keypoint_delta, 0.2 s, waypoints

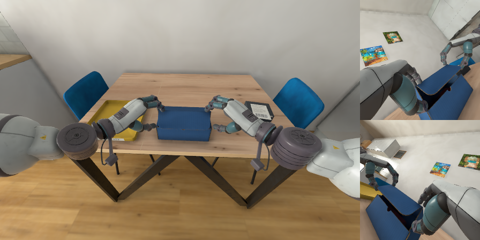R 131 336 388, -44 66 62, -38 -75 53, 54, tips 22 21 153, 29 95 155, 5 96 155. L -96 341 396, 49 66 57, -42 75 -51, 55, tips 21 -21 153, 30 -97 154, 6 -96 155. Base. Head 4 42. Camera 1242, 0 67 74, 100 0 0

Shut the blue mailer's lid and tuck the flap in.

R500500501500498499503505496t499500500i500500500m500500500 L500501501502498499498506496t500501500i499503500m500501500 B500500500
